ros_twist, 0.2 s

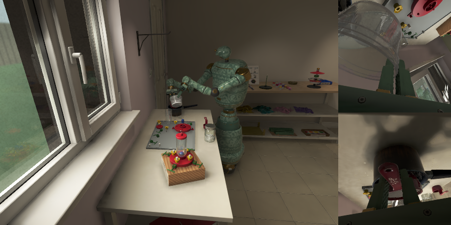R 634 -150 910, 17 56 -81, -96 29 0, 20. L 677 45 1010, 71 43 -56, -4 82 57, 6. Base. Camera 1478 1540 1525, -40 -84 -37, -90 44 -4

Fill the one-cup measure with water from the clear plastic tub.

right_twist: {linear: {x: 0.000, y: 0.000, z: 0.000}, angular: {x: 0.00, y: 0.00, z: 0.00}}
right_gripper: {position: 0.000}
left_twist: {linear: {x: 0.000, y: 0.000, z: 0.000}, angular: {x: 0.00, y: 0.00, z: 0.00}}
left_gripper: {position: 0.006}
cmd_vel: {linear: {x: 0.000, y: 0.000}, angular: {z: 0.00}}
